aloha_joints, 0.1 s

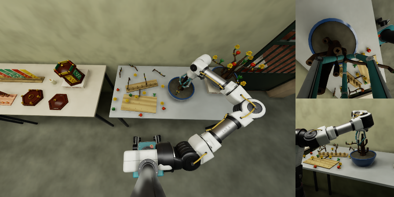R joints 124 60 -117 100 111 -80 -85, 583 -347 217, 2 17 -98, -50 85 14, 9, tips 0 -8 198, 11 6 198, -11 6 198. Torso joints 322. Base. Head -3 65. Camera 86 -12 1045, 41 -2 -91, -5 -100 0
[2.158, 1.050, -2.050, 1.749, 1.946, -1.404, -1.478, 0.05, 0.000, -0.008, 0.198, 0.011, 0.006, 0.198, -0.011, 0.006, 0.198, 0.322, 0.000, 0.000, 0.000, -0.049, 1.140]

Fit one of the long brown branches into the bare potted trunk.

[2.154, 1.050, -2.052, 1.749, 1.945, -1.402, -1.478, 0.00, 0.000, 0.001, 0.195, -0.005, -0.004, 0.191, 0.004, -0.003, 0.192, 0.322, 0.000, 0.000, 0.000, -0.049, 1.140]
